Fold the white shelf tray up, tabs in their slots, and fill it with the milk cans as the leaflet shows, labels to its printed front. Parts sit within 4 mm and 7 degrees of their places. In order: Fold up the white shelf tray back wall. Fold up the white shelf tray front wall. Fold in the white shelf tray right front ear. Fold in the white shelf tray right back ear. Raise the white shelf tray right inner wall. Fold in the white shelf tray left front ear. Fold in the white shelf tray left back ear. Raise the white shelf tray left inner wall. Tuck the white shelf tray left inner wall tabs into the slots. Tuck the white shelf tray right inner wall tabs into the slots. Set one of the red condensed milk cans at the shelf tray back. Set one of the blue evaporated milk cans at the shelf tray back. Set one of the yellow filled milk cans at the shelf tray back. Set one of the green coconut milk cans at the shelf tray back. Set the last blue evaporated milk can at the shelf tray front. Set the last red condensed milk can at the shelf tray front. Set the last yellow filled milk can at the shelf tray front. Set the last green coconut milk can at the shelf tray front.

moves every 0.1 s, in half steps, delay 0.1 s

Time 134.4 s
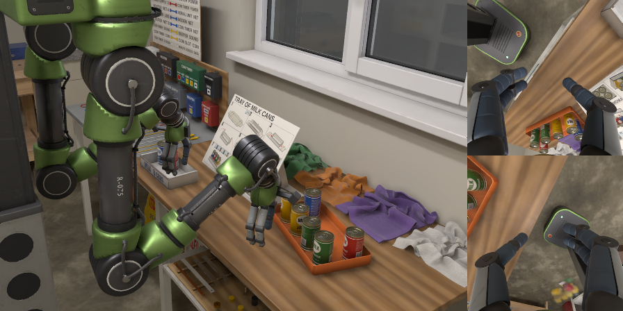C525 R522664495499600500459500409056t500463646i512536646m488537647e448650446 L463664585500600500544500590056t500537645i512464646m488464646e386650538

hold
hold
hold
L528504504500506500500t500501500i500499500m500499500
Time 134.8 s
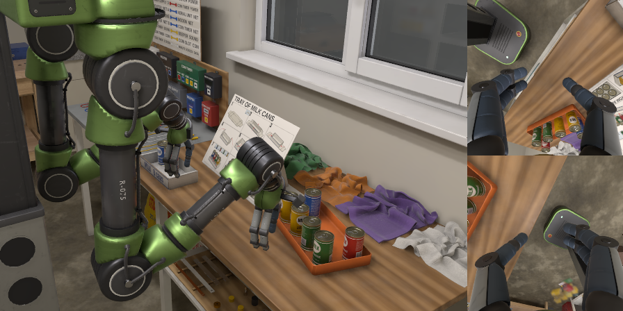C525 R523664494500600500459500409056t500463646i512536646m488537647e448650445 L463664583500600500544500590056t500537645i512464646m488464646e387650537

L560506502500514500500
L597510504500520500500
L621512506500524500500
L638514511500526498500
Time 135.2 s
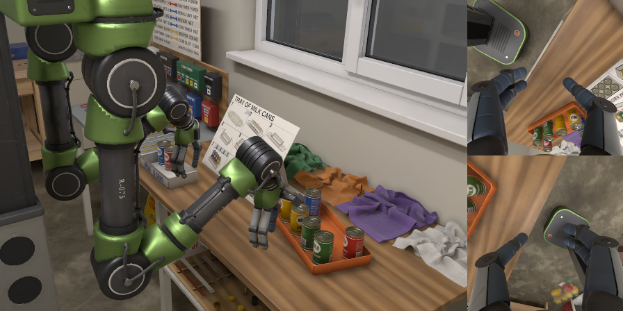C525 R523663494500600500459500409056t500463646i512536646m488537647e448650445 L474665584499600500551500586057t500538645i512463646m488463646e397651542

L644516511500526498500
L649516512500526498500
L650516510500524498500
L650516510501524498500
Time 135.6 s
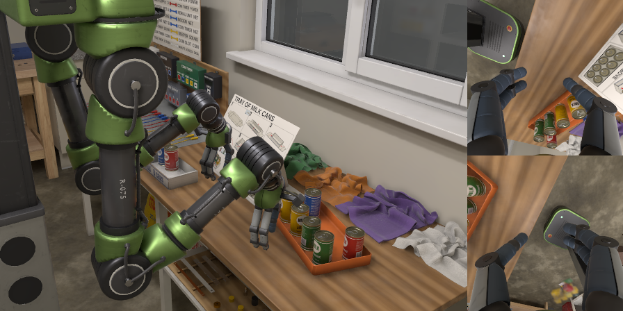C525 R523664494500600500459500409056t500463646i512536646m488537647e448650445 L498668586499600500563501577057t500538645i512463646m488463646e416648548

L650516510501522498500
L651516512500520498500
L649516512500520498500
L638514511499518496500
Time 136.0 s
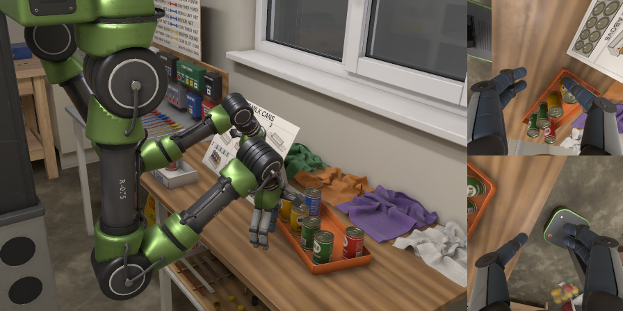C525 R523664494500600500459500409056t500463646i512536646m488537647e448650445 L524671588499600500573501569057t500538645i512463646m488463646e435641553

L624512510501516496500
L600510507501512498500
L577508504500508498500
L546504504500506498500
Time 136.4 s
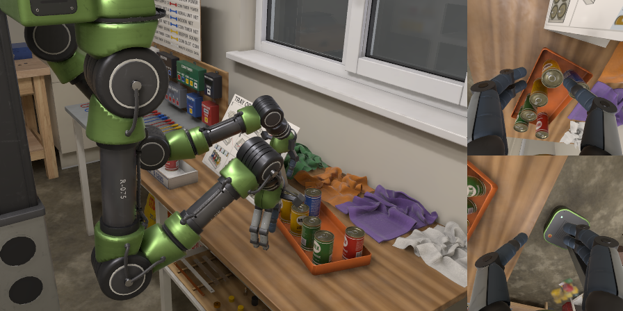C525 R523664494500600500459500409056t500463646i512536646m488537647e448650445 L544673589499600500578501562057t500538645i512463646m488463646e450632556

hold
hold
hold
hold
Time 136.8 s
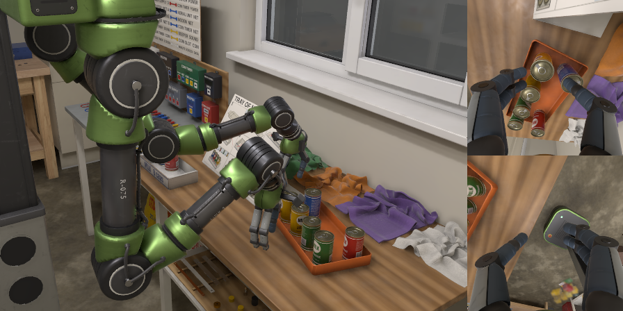C525 R523664493500600500459500409056t500463646i512536646m488537647e448650445 L548674589500600500580500561057t500538645i512463646m488463646e452631556

L499514496
L498530492
L498544490
L498550490
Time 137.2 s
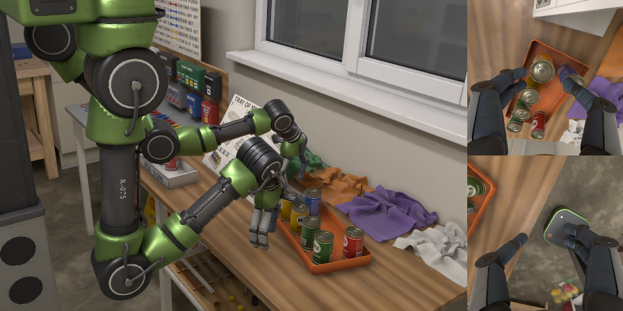C525 R523664493500600500459500409056t500463646i512536646m488537647e448650445 L548678588500600500579500561057t500538645i512463646m488463646e451631556

L498552492
L499552494
L498544499
L498536499
